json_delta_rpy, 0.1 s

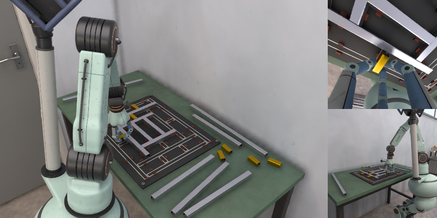R 186 230 45, 1 0 -100, -1 -100 0, 19, tips 0 -23 148, 12 8 147, -12 8 147. Base. Camera -239 -674 844, 49 67 -56, 79 -61 -3

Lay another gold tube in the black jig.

{"arm": {"position": {"x": 1.0, "y": 0.2, "z": -4.4}, "rotation": {"roll": -0.5, "pitch": -0.3, "yaw": 0.3}, "grip": 0.03}}
